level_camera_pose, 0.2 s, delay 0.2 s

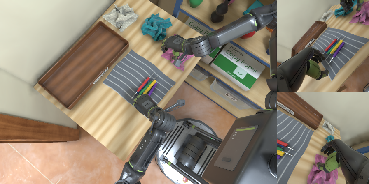R 157 839 411, -1 100 0, -69 0 72, 40, tips 15 19 124, 21 74 126, 4 74 125, -12 75 122, -28 77 109. L 46 862 159, -1 100 -1, 59 0 -81, 36, tips 15 -21 125, 21 -72 125, 4 -72 125, -13 -73 122, -28 -75 109. Base. Camera 933, 1 97 25, 100 -1 0
R539710353499600500431500572040t500500500i500500500m500500500r500500500l500500500 L512716290499600499559500419036t500500500i500500500m500500500r500500500l500500500 B500500500

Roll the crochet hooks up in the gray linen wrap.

R540712340496600498421498561031t501508499i500495499m500497499r500495500l500495500 L512719288502600501560500420030t500497500i500503500m500502500r500502500l500502500
